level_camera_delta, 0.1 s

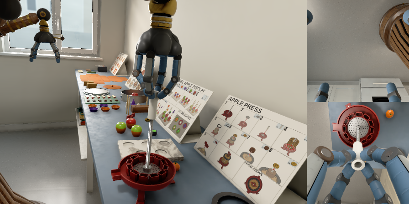R 16 148 619, 0 100 0, 94 0 -35, 19, tips 0 -18 178, 19 0 179, 0 20 179, -20 0 178. L -723 192 1499, 0 100 0, 92 0 -40, 195, tips 0 110 179, 110 0 179, 0 -110 179, -110 0 179. Base. Camera 479, 3 28 96, 100 -9 0

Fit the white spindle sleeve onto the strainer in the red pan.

R500500501500500500485t500512494i483502491m500481490r516500491 L500500500 B500500500
